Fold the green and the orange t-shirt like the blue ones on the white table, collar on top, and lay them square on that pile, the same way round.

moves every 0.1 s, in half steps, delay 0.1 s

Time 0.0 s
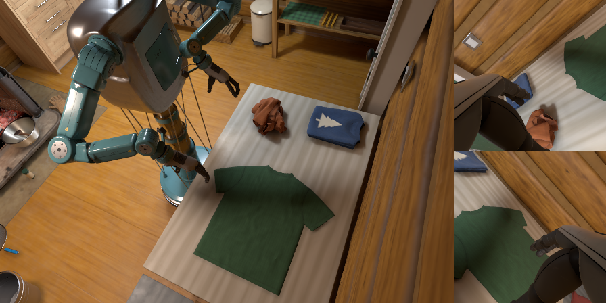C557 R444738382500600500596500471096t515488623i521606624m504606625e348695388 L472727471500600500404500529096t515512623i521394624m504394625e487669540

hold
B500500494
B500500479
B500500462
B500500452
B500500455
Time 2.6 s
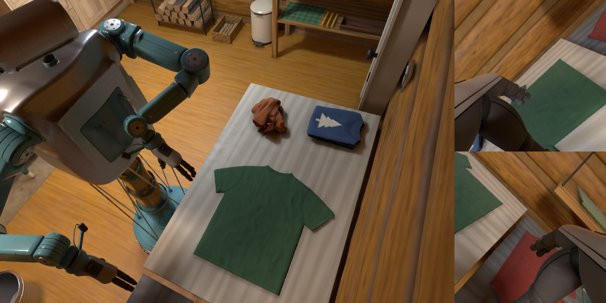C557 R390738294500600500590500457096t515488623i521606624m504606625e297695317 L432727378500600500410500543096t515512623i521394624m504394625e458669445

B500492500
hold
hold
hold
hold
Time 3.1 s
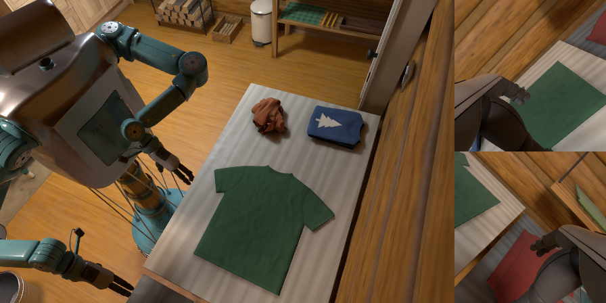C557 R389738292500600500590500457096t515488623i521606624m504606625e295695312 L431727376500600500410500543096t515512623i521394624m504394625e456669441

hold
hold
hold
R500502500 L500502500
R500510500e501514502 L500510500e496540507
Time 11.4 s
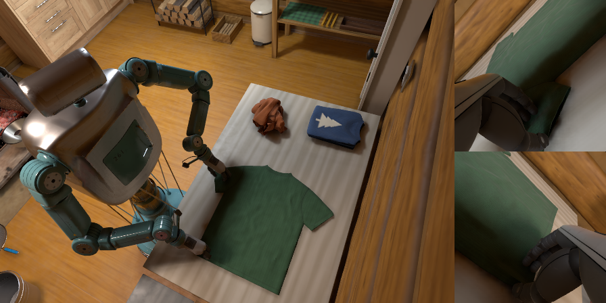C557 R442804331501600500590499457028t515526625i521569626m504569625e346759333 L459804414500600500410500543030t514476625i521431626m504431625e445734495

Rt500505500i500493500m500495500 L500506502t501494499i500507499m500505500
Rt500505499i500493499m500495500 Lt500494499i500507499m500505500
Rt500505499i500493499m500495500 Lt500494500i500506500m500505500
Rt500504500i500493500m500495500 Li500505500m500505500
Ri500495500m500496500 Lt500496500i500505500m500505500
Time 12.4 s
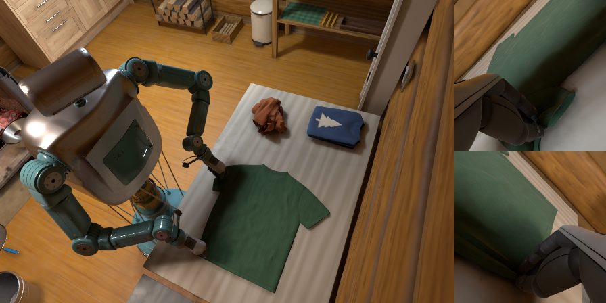C557 R442804331501600500590499457004t515536625i521553626m504555625e346759333 L459804414500600500410500543002t515464625i521447626m504446626e445734495

Rm500494499 Lm500506499
Rt501512496i499492497m500497498 Lt501485496i499509497m500504498
Rt502526490i498484494m500494496 Lt503471489i498516493m501507495
Rt504537483i498477489m501490494 Lt505459480i497524488m501511493
Rt505538481i498475487m501489493 Lt505459479i497526486m501512493
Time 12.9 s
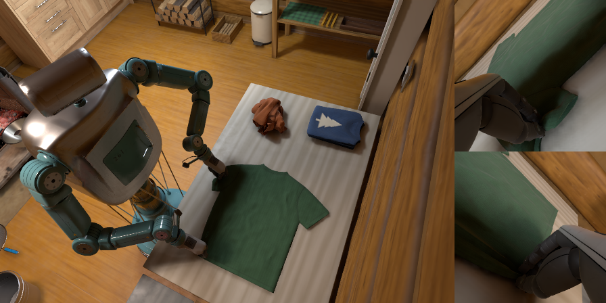C557 R442804331501600500590499457002t515536625i520553626m504552625e347759333 L459804414500600500410500543000t515464626i521449626m504450626e445734495

Li498527486
Rm500488493
hold
Rm501488494 Lt505459479
hold
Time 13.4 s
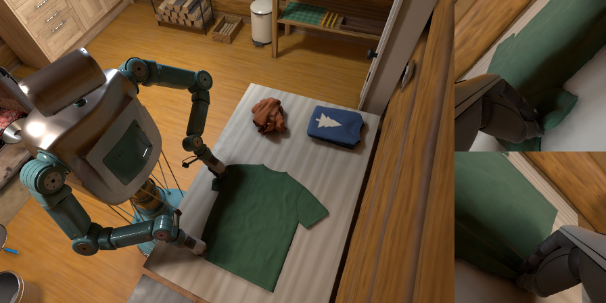C557 R441804331501600500590499457000t515537625i522553626m502552625e347759333 L459804414500600500410500543000t515462625i521449626m502452624e445734495

hold
hold
hold
R498508500
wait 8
R491504502 L495502505
R484500506501500502500 L488498507
R474498512 L477494511
R470494515501498502500 L470490515
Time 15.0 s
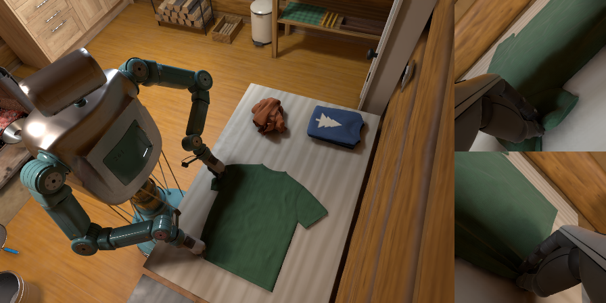C557 R440804332500600500590500457000t515537625i522553626m502551625e345759333 L458804415500600500410500543000t515462625i521449626m502452624e445734496

R465492516501498504500 L465490516501500502500
R463494518502500507500 L465490518503500505500
R463496518504500509500 L465490518504500507500
R463496518504500509500 L463492518504500509500
R460496519504500509500 L463492518504500509500
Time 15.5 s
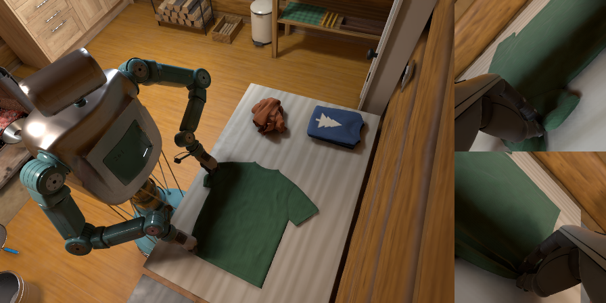C557 R431803336495600502590505457000t515537625i522553626m502551625e339759333 L449801419497600502410497543000t515462625i521449626m502452624e443734500

R460498519504500507500 L463494518504500509500e500494508
R463500518504500507500 L463494518504500507500
R466500514502500507500 L468496515504500507500
R472500512502500507500 L474500514
R481500510 L481498510503500505500
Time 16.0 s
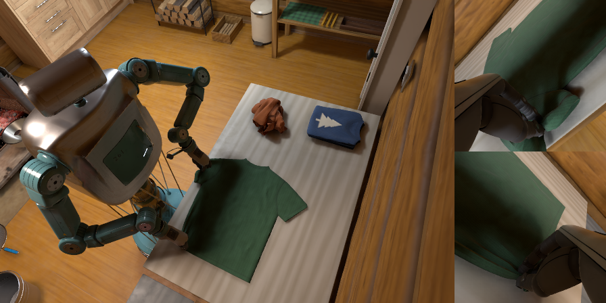C557 R420802341489599505590512458000t515537625i522553626m502551625e332759334 L439800424490599505410489542000t515462625i521449626m502452624e442734502

R492496506503500505500 L491492504503500505500
R498494501502500507500 L500482498503500505500
R505490497504500509500 L507470496502502507500
R507490498505500512500 L514462495502500507500
R509488496505500512500 L521458491504500509500
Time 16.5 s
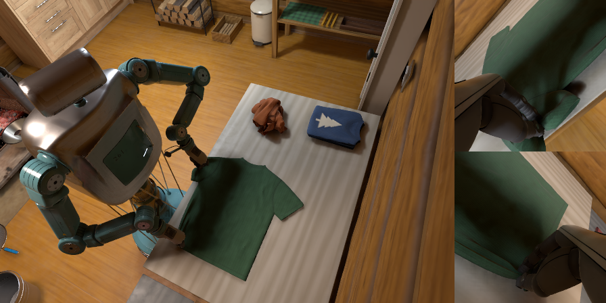C557 R418801342483598508589518458000t515537625i522552626m502551625e333759334 L437796425485599507411483542000t515462625i521449626m502452624e443733502

R510488494507500512500 L524458487506500510500
R510488494507500514500 L528460486506500510500
R512488495507500514500 L533464483505500512500
R514490493505500514500 L540466481505500512500e529474480
R516490494505500512500 L547466476504500509500
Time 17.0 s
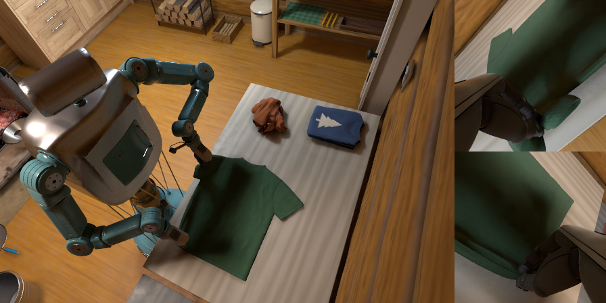C557 R420797341472595513586531459000t515537625i522552626m502551625e342759332 L443785422477597512413474541000t515462625i521449626m502452624e448728499

R516492492505500512500 L554470474504500509500
R516494492505500512500 L556476474506500510500
R516496492507500514500 L556486474506500510500
R516498492507500514500 L554494474504500509500
R518502492507500514500 L551502475503500511500
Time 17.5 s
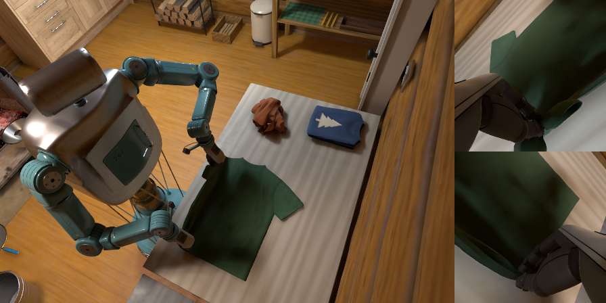C557 R424795339461590518582543461000t515537625i522552626m502551624e352758331 L457778416468593516416464540000t515462625i521449626m502452624e455723492

R518502492505500512500 L551508475503500511500
R518502492505500512500 L551516475504500509500
R517504490507500514500 L551520475504500507500
R517504490507500514500 L549522477506500510500
R518504492505500514500 L546524478504500509500
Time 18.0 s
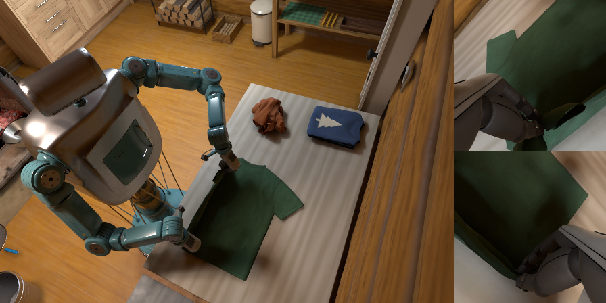C557 R428796337450584524576555464000t515537625i522552626m502551624e362755331 L470781409459589520420455538000t515462625i521449626m502452624e458723482

R518506494505500512500e535482490 L544526480504500507500
R516506494505500512500e532480487 L542530481502500507500
R514506491505500512500t505536481e532480487 L540532481503500505500
R514506493506500510500i497475487e531480491 L535536482503500505500
R514508493504500509500e529480492 L530536485503500505500
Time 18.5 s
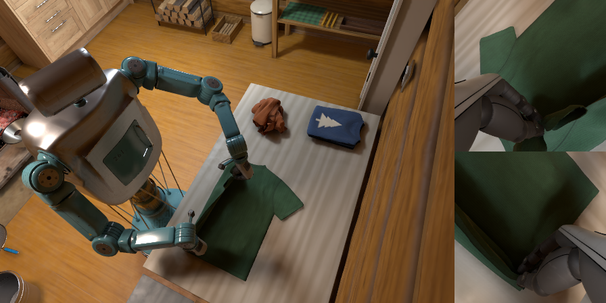C557 R432797335441576528568565468000t515539624i522553626m503547623e372750329 L481788404452585523424447537000t515462625i521449626m502452624e459724470

R512506495504500507500e527480492 L528534488503500505500
R509506496502500507500e520484493 L521528491
R507504496503500505500e514486493 L514522493501500502500
Re507492496 L507512498
hold
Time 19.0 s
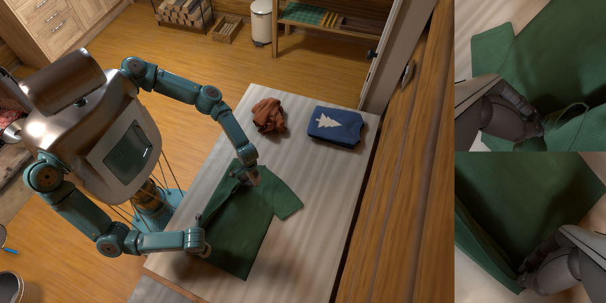C557 R435798334436570530563571470000t515539624i521553626m503547623e378745327 L487796401448582525426443535000t515462625i521449626m502452624e458725459

L502500500
hold
hold
hold
Rt504531484i498478489m502497497 Lt505464482i497523488m503506496
R502500499499500498500t502512495i499495497m501508501 L500498498499500498500t502485493i499505497m502494500
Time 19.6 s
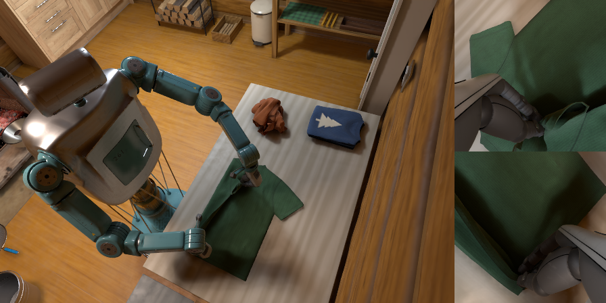C557 R435798334436570530564571470000t515539624i521553626m503547623e378745327 L488796401448582525426443535000t515462625i521449626m502452624e458725458

R502498499497502495500t501487500i500515500m500518502 L502498499t500511499i500484500m500483501
R502496499497502495500t500477501i500518500m500521502 L504498499499500498500t500521500i499478500m500479501
R504496499498500493500t501475501i500522499m501517501 L504498499497500495500t500524500i499477499m500482500
R505496497496500493500t500487500i500512500m501512501 L505496497497500495500t500513500i500488499m500487500
R505496497496500493500t500497500i500504500 L503498497499500496500m500494500
